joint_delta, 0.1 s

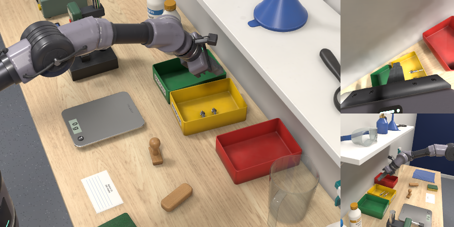R joints -53 70 42 -6 33 16, 515 645 166, 36 51 -78, 50 -81 -30, 0. Torso joints 272. Camera 866 -547 1231, -28 65 -71, 93 36 -3

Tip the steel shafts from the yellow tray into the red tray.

R501491534492467514514
